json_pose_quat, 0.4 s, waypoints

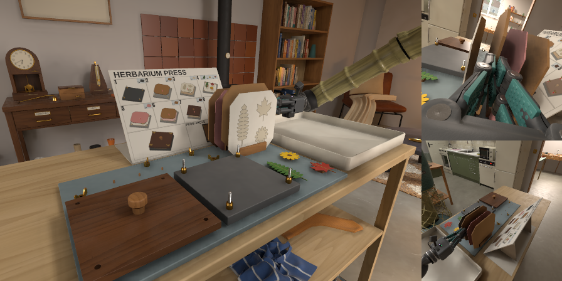R 926 -384 967, 26 97 0, 97 -26 0, 3. Base. Camera 555 380 1140, 60 -72 -34, -77 -64 1
{"arm": {"position": [0.926, -0.384, 0.967], "rotation": [0.429, -0.560, -0.430, -0.563], "gripper": 0.003}, "base": [0.000, 0.000, 0.000]}

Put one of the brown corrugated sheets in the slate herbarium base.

{"arm": {"position": [0.925, -0.384, 1.115], "rotation": [0.429, -0.560, -0.432, -0.562], "gripper": 0.000}}
